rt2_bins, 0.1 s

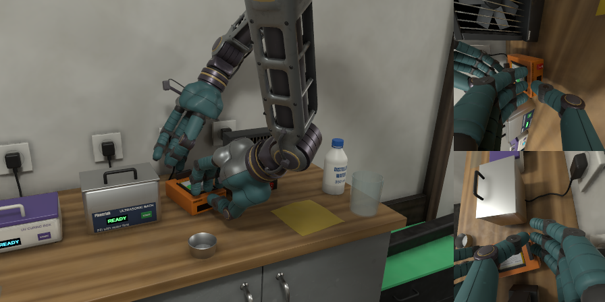R 905 -350 911, 30 49 -82, 65 -73 -20, 0, tips 0 -14 229, 37 14 234, 0 13 234, -37 14 233. L 747 -277 868, 68 -43 -59, -49 32 -81, 5, tips 0 18 232, 37 -15 234, 0 -15 234, -37 -15 234. Camera 381 527 1295, 35 -87 -34, -93 -38 0

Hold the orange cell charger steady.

0 128 128 127 128 128 128 247 128 128 128 128 128 128 128 128 128 128 128 128 129 128 128 128 128 128 247 128 128 128 128 128 128 128 128 128 128 128 128
